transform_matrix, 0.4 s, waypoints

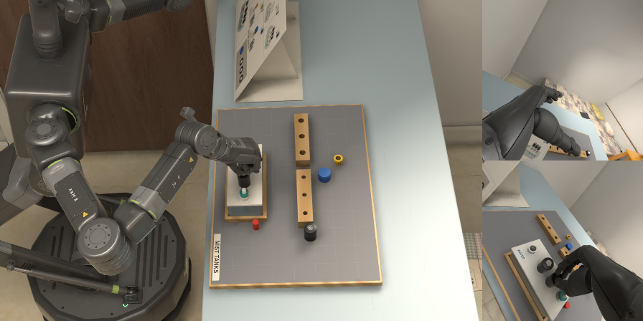R 488 -224 131, 1 0 -100, 91 42 1, 3, tips 15 37 124, 24 55 125, 7 55 125, -11 40 66, -21 39 59. L 571 215 416, 20 -95 -24, -97 -22 5, 96, tips 15 12 123, 21 -106 124, 4 -106 125, -13 -107 122, -28 -104 102. Base. Camera 559 -1422 1637, -4 63 -77, 100 -2 -7
right matrix: -0.417 0.909 0.011 0.488 0.909 0.417 0.002 -0.224 -0.002 0.011 -1.000 0.131; gripper: 0.003; thumb: 0.015 0.037 0.124; index: 0.024 0.055 0.125; middle: 0.007 0.055 0.125; ring: -0.011 0.040 0.066; little: -0.021 0.039 0.059
left matrix: 0.103 -0.974 0.200 0.571 -0.224 -0.219 -0.950 0.215 0.969 0.053 -0.241 0.416; gripper: 0.096; thumb: 0.015 0.012 0.123; index: 0.021 -0.106 0.124; middle: 0.004 -0.106 0.125; ring: -0.013 -0.107 0.122; little: -0.028 -0.104 0.102
base: 0.000 0.000 0.000

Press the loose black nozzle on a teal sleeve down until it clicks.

right matrix: -0.417 0.909 0.000 0.487 0.909 0.417 -0.003 -0.224 -0.002 -0.001 -1.000 0.115; gripper: 0.000; thumb: 0.016 0.047 0.121; index: 0.023 0.050 0.123; middle: 0.006 0.050 0.123; ring: -0.010 0.040 0.062; little: -0.020 0.039 0.056
left matrix: 0.105 -0.974 0.200 0.571 -0.226 -0.219 -0.949 0.215 0.969 0.055 -0.243 0.416
